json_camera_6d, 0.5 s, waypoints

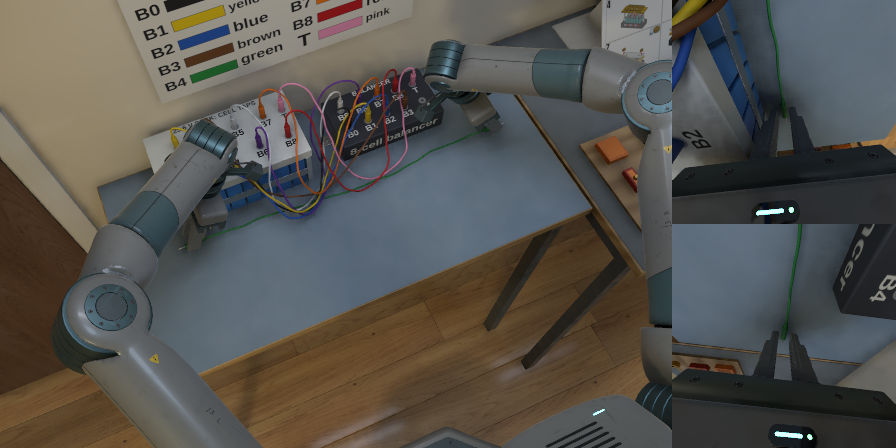R 314 -207 1293, 49 22 84, -36 -83 43, 19. L -269 25 1196, -28 55 78, 42 81 -42, 19. Base. Camera 1101, -3 -45 -89
{"right": {"position": [0.314, -0.207, 1.293], "rotation": [-0.791, 0.518, 0.326, -0.364, -0.827, 0.429], "gripper": 0.019}, "left": {"position": [-0.269, 0.025, 1.196], "rotation": [0.864, -0.206, 0.459, 0.415, 0.807, -0.419], "gripper": 0.019}, "base": [0.000, 0.000, 0.000]}

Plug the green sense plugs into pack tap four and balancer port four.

{"right": {"position": [0.314, -0.201, 1.302], "rotation": [-0.793, 0.516, 0.325, -0.364, -0.828, 0.426], "gripper": 0.019}, "left": {"position": [-0.267, 0.031, 1.206], "rotation": [0.864, -0.207, 0.458, 0.415, 0.808, -0.417], "gripper": 0.019}, "base": [0.000, 0.000, 0.000]}
